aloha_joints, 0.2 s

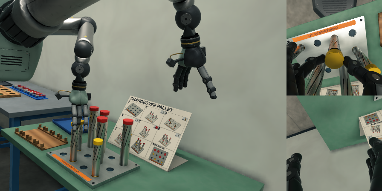R joints 144 64 -133 104 -74 10 37, 563 -425 425, 35 0 -94, 1 100 0, 126, tips 0 -75 145, 23 74 147, 0 74 147, -23 74 147. L joints 101 5 -113 125 -65 -2 112, 312 -6 195, -2 0 -100, 10 100 -1, 30, tips 0 25 144, 23 -78 145, 0 -23 145, -23 -77 145. Torso joints 874. Base. Camera -34 -964 524, 57 80 -18, 82 -56 12
[1.757, 0.080, -1.964, 2.183, -1.142, -0.042, 1.955, 0.24, 0.000, 0.025, 0.144, 0.023, -0.078, 0.145, 0.000, -0.023, 0.145, -0.023, -0.077, 0.145, 2.505, 1.117, -2.323, 1.823, -1.294, 0.178, 0.645, 1.00, 0.000, -0.075, 0.145, 0.023, 0.074, 0.147, 0.000, 0.074, 0.147, -0.023, 0.074, 0.147, 0.874, 0.000, 0.000, 0.000]

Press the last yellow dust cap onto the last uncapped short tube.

[1.735, 0.075, -1.983, 2.171, -1.135, -0.070, 1.945, 0.12, 0.000, -0.003, 0.131, 0.023, -0.077, 0.146, 0.000, 0.018, 0.123, -0.023, -0.078, 0.145, 2.506, 1.119, -2.323, 1.825, -1.295, 0.178, 0.645, 1.00, 0.000, -0.075, 0.145, 0.023, 0.074, 0.147, 0.000, 0.074, 0.147, -0.023, 0.074, 0.147, 0.874, 0.000, 0.000, 0.000]
